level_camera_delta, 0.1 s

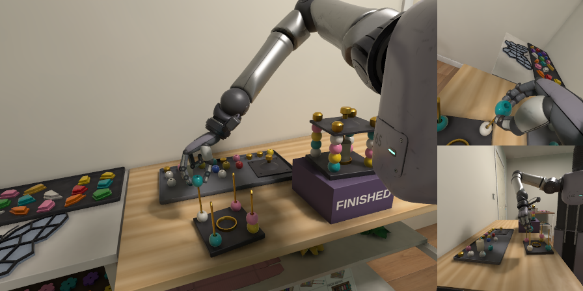R -75 286 535, -3 94 -34, -100 0 8, 21, tips 13 24 104, 20 57 105, 5 56 105, -9 36 47. Base. Camera 1239, -3 36 93, 100 9 0

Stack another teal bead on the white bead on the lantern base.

R500536500500500500485t501513496i499493498m500494498r500500500 B500500500
